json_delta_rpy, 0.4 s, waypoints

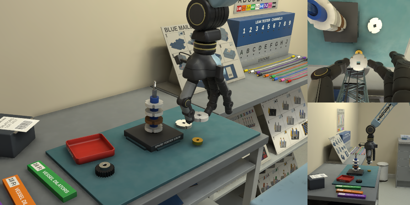R 525 -36 113, 0 0 -100, -1 -100 0, 48, tips 0 -37 175, 30 96 176, 0 34 178, -30 94 177. Camera -60 639 505, 70 -60 -38, -65 -76 2

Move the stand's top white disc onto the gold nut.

{"arm": {"position": {"x": 0.0, "y": -0.3, "z": -25.2}, "grip": 0.22, "thumb": {"thumb_x": 0.0, "thumb_y": 15.7, "thumb_z": -3.9}, "index": {"index_x": 0.0, "index_y": 0.3, "index_z": -0.1}, "middle": {"middle_x": 0.0, "middle_y": -23.8, "middle_z": -7.1}, "ring": {"ring_x": 0.0, "ring_y": -0.1, "ring_z": 0.1}}}
